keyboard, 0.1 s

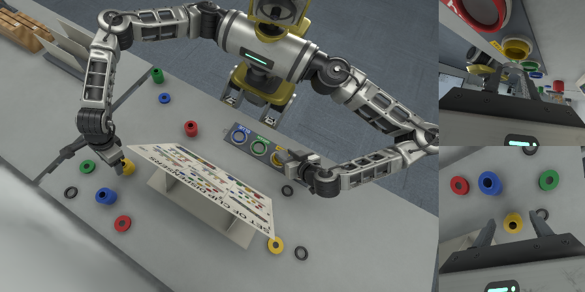R -331 643 215, -17 96 -20, -77 -1 64, 72. L 262 668 270, -23 69 68, -95 1 -32, 40. Base. Camera 744, 4 91 41, 100 -4 0

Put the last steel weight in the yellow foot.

R> a7 s22 k1 q1 j1 L> x10
